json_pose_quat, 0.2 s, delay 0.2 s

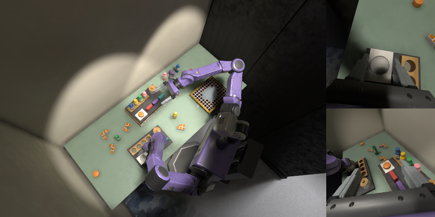R 499 -117 259, 48 75 -45, 80 -58 -11, 94. L 418 248 62, 22 60 -77, 94 -35 -1, 56. Base. Camera 264 386 1444, 14 -34 -93, -87 -48 5
{"right": {"position": [0.499, -0.117, 0.259], "rotation": [0.281, -0.771, -0.359, -0.445], "gripper": 0.094}, "left": {"position": [0.418, 0.248, 0.062], "rotation": [0.197, -0.773, -0.535, -0.279], "gripper": 0.056}, "base": [0.000, 0.000, 0.000]}

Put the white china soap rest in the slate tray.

{"right": {"position": [0.498, -0.117, 0.260]}, "left": {"position": [0.417, 0.249, 0.058], "gripper": 0.050}}
